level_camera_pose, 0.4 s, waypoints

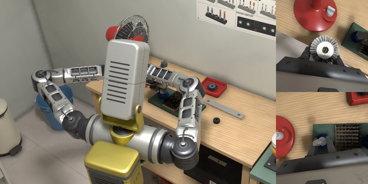R -13 1189 1506, 26 87 43, 85 0 -52, 27. L -202 1159 1495, 22 87 45, 90 0 -43, 56. Base. Camera 1247, -7 62 78, 99 11 0
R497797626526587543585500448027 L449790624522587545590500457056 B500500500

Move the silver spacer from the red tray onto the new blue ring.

R497799627526587543586500449040 L449790624521587545590500457046
